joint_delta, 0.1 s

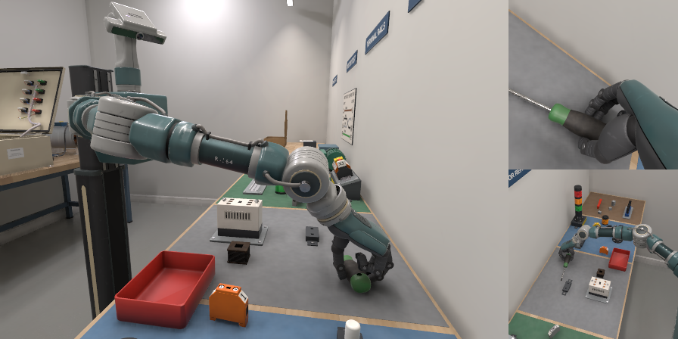R joints 87 37 -103 47 113 -42 -11, 748 -263 20, -4 13 -99, 97 26 0, 31, tips 15 23 125, 24 68 125, 7 68 126, -10 40 66, -22 39 60. Torso joints 595. Base. Camera 713 -770 302, -30 94 -19, 95 30 0

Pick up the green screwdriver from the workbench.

R500500500500500500500485t500500499i500496500m500501500r500500500l500500499 B500500500
